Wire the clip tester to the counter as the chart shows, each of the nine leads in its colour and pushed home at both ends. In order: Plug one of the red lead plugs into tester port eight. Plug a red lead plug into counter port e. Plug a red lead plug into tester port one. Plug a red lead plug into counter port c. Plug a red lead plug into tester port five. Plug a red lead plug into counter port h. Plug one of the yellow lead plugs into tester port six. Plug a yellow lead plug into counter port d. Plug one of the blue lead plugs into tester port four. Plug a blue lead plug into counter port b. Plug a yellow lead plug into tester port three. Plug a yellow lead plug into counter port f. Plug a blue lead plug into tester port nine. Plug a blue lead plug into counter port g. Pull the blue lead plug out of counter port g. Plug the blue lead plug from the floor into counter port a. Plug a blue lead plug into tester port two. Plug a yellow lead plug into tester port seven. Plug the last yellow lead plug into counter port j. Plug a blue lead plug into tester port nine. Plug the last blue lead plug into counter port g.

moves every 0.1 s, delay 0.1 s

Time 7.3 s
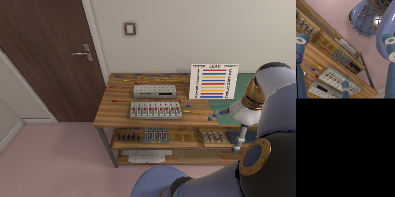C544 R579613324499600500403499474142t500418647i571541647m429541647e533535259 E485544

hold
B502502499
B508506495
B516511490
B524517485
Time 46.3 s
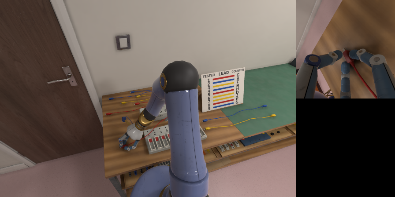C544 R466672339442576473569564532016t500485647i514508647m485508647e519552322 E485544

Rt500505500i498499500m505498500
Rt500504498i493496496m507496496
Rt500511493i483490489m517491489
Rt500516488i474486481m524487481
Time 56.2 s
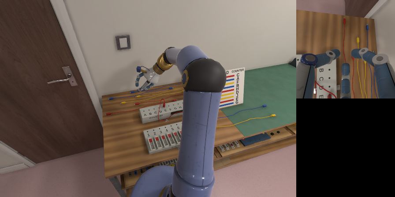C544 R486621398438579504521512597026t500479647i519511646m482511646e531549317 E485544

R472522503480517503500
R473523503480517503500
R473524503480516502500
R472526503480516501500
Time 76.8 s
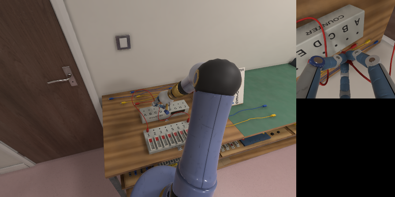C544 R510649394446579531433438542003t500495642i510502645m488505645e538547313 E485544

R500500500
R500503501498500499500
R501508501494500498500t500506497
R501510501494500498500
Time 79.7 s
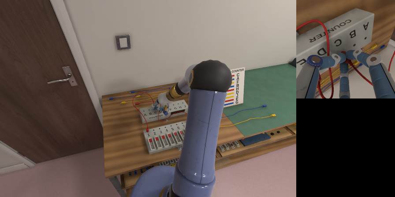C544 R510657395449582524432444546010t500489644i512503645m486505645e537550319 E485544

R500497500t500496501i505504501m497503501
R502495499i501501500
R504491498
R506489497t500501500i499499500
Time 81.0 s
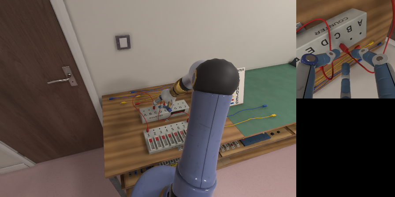C544 R514646393449582524432444547026t500479647i518511646m482510647e537546313 E485544

R501456505487515507500
R497461508484518508500
R493468512483519508500
R490472514483519508500
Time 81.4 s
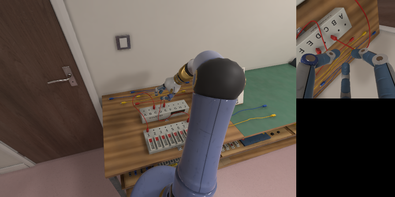C544 R516627394446582521449449570026t500479647i518511646m482510647e535543308 E485544

R489478516483520508500
R487482519482520507500
R485488521482519507500
R484494521482520507500
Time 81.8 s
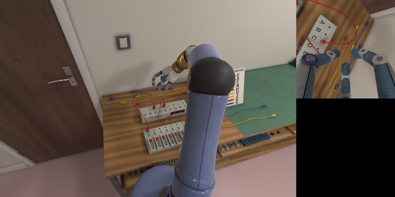C544 R511617401443581515478468592026t500479647i518511646m482510647e533546314 E485544

R484498521482520507500
R484502520483519506500
R486508519483519505500
R488513517482519505500
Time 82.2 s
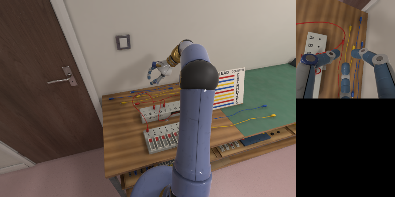C544 R504615410439579509508494600026t500479647i518511646m482510647e531553324 E485544

R489517515481519505500
R490520513481519505500
R492522511481519504500
R494524509481519504500
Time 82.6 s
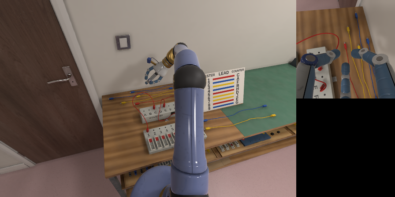C544 R498622416436577504535524590026t500479647i518511646m482510647e530562333 E485544

R495526508481519504500
R495526507481519503500
R496528506480518503500
R496530505480518503500
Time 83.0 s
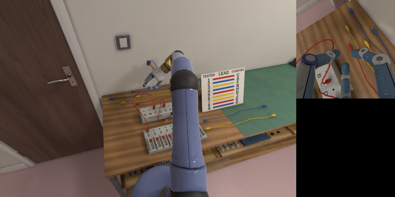C544 R496634420433574500556551565026t500479647i518511646m482510647e529571340 E485544

R496533505480518502500
R494534505480517501500
R492536505482515501500
R491537504484513501500
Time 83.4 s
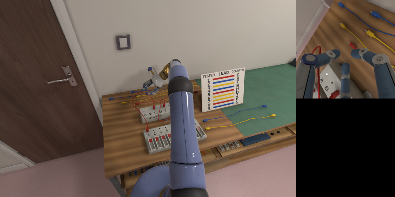C544 R494648422430571495567568530026t500479647i518511646m482510647e529582347 E485544

R490533502489509501500
R489527501495505501500
R493515500
R498505500500501500500
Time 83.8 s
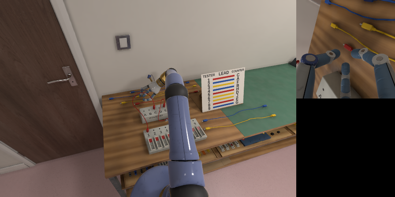C544 R489662423428569492569572508026t500479647i518511646m482510647e528593351 E485544

hold
hold
R490506497
R480512495
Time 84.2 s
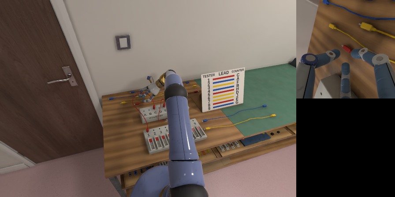C544 R488663423428569493569572507026t500479647i518511646m482510647e528593351 E485544

R480516495500499499500
R486517496
R491515498
R496511499
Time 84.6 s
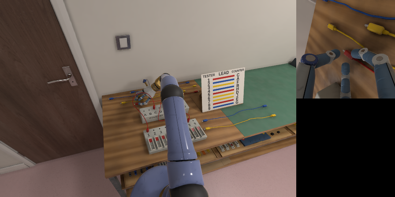C544 R481670421429570492569572508026t500479647i518511646m482510647e524594351 E485544

R499506499
R500502500
hold
hold
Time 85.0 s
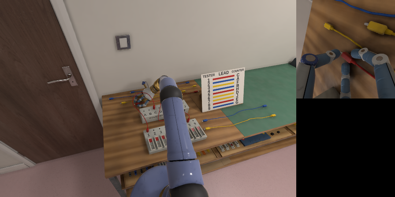C544 R480673421429570492569572508025t500479647i518510646m482510647e523596352 E485544

Rt500503500i498499500m503499500
Rt500505500i496498500m505498500
Rt500505500
Rt500505500i496498500m505497500
Rt500505500i496498500m505497500
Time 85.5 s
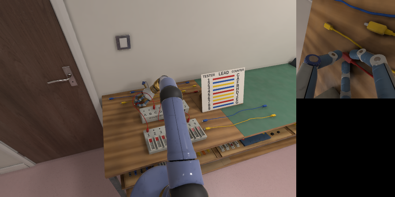C544 R480673421429570492569572508017t500484647i515508646m486508647e523596352 E485544

Rt500505500i498499500m503498500
Rt500503498i496498497m505497497
Rt500508495i486493492m514493491
Rt500514490i478488485m522488484
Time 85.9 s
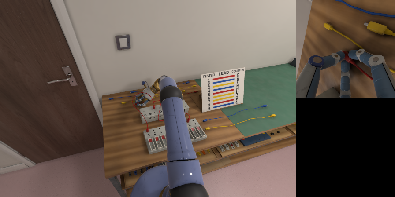C544 R480673421429570492569572508010t500490646i514507646m488505647e523596352 E485544

Rt500517489i473486481m527487480
Ri472487480m528488479
Rt500512492m529488478
hold
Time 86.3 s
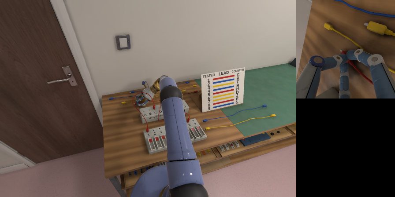C544 R480673421429570492569572508002t500496642i512504645m489502645e523596352 E485544

Ri473489480m529489478
Rt500511493i472489480
R500498500
R500490500
R500480499e497488496
R501468498504497500500e496479493
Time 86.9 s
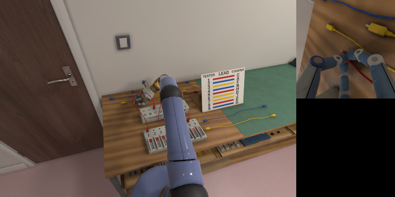C544 R480670421429570492569572508002t500496642i512504645m489502645e523595351 E485544

R503457497508494500500
R505450496512490500500
R505448494515486500500t500511494i471490480m530490478
R505449494518483500500
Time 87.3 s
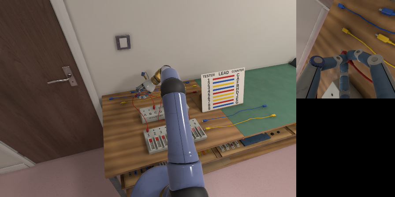C544 R481651420429570495567569526002t500496642i512504645m489502645e523583347 E485544

R506452494519483499500
R508456492519483499500
R509459490519482499500
R512464488519482499500t500510494i471490479m531490477
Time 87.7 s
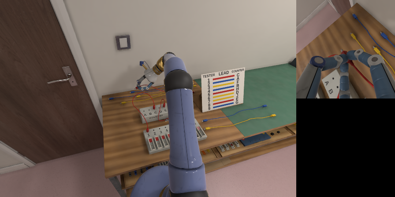C544 R485631416431573498557555561002t500496642i512504645m489503645e524569339 E485544

R515468485520482498500
R519474481519481498500
R522480478519481498500
R523486477519481498500
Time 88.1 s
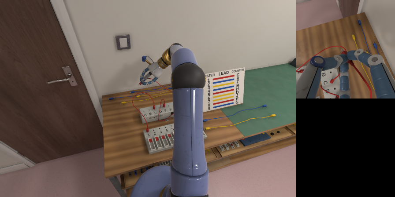C544 R492618409433574502537531588002t500496642i512505645m489503645e528558330 E485544

R525490476519481497500
R526495475519481496500t500509494i470490478m531490476
R526498474519480496500
R526499474518480496500
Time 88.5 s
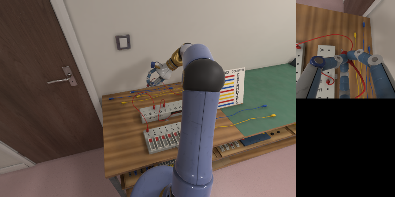C544 R503614399435576506510501599002t500496642i511505645m489503645e532549318 E485544

R527500474518480496500t500508495m532490476
R527501474518480495500
R527502473518480495500
R527505474518480495500
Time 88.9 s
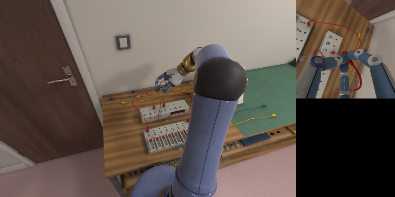C544 R515614387438577510480472594002t500496642i511505645m489503645e535543307 E485544

R527509474518480495500
R526516475517480495500
R524522476516481494500t500507496i469490477m533491475
R520530480516481494500
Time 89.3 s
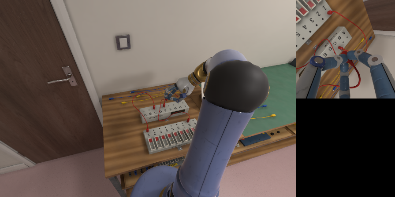C544 R527620376439578514453451573002t500496642i511505645m489503645e537539298 E485544

R516537483516481494500
R512544488515483494500m532491475
R509548490514484495500t500506496
R507547492511487496500m533491475e509509520
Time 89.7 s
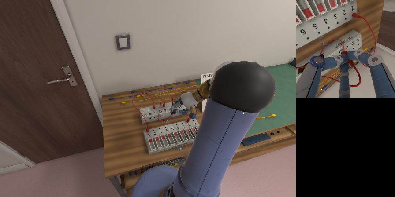C544 R533638370442579518433441544002t500496642i511505645m489503645e540540298 E485544

R506543494507491496500
R503535496504495497500
R501526498t500506497i469491477
R501514499
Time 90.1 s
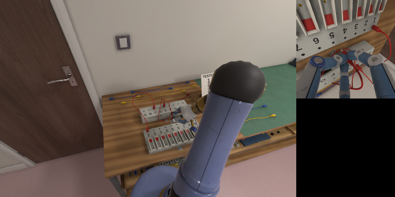C544 R535655368442580518426440530002t500496642i511505645m489503645e545544307 E485544

Rm533492475
hold
hold
R501505500501500499500t499505497
